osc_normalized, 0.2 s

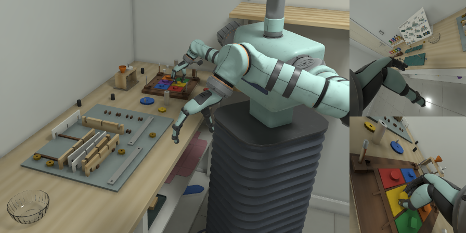R 48 -662 38, -2 -1 -100, 97 -23 -2, 16, tips 13 23 104, 17 53 105, 3 51 105. L 483 315 362, 0 0 -100, -100 0 0, 81, tips 13 10 103, 18 -89 104, 3 -90 105. Base. Camera 860 995 828, -38 -79 -48, -91 42 2

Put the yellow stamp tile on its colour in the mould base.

[0.004, -0.001, 0.021, 0.000, 0.000, 0.000, 0.96, 0.000, 0.000, 0.000, 0.000, 0.000, 0.000, 0.000, 0.000, 0.000, 0.000, 0.000, 0.000, 0.000, 0.000, 0.000, -1.00, 0.000, 0.000, 0.000, 0.000, 0.000, 0.000, 0.000, 0.000, 0.000, 0.000, 0.000, 0.000]
